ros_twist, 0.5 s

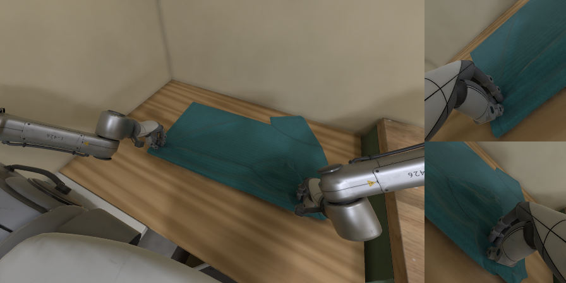R 469 -122 20, 3 1 -100, 98 20 3, 9, tips 17 38 134, 25 64 135, 6 64 136, -11 65 132. L 463 446 19, 3 0 -100, -99 10 -3, 4, tips 17 -41 134, 25 -61 135, 7 -61 135, -11 -57 131. Base. Head 26 49. Camera 124 36 595, 59 29 -75, 43 -90 0

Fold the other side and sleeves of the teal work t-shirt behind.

right_twist: {linear: {x: 0.004, y: -0.028, z: 0.000}, angular: {x: 0.00, y: 0.00, z: 0.00}}
right_gripper: {position: 0.012}
right_thumb: {thumb_x: -0.002, thumb_y: -0.002, thumb_z: 0.000}
right_index: {index_x: 0.000, index_y: 0.000, index_z: 0.000}
right_middle: {middle_x: 0.000, middle_y: 0.000, middle_z: 0.000}
right_ring: {ring_x: 0.000, ring_y: 0.000, ring_z: 0.000}
left_twist: {linear: {x: 0.000, y: 0.000, z: 0.000}, angular: {x: 0.00, y: 0.00, z: 0.00}}
left_gripper: {position: 0.006}
left_thumb: {thumb_x: 0.000, thumb_y: 0.000, thumb_z: 0.000}
left_index: {index_x: 0.000, index_y: 0.000, index_z: 0.000}
left_middle: {middle_x: 0.000, middle_y: 0.000, middle_z: 0.000}
left_ring: {ring_x: 0.000, ring_y: 0.000, ring_z: 0.000}
cmd_vel: {linear: {x: 0.000, y: 0.000}, angular: {z: 0.000}}
head: {pan: 0.00, tilt: 0.00}
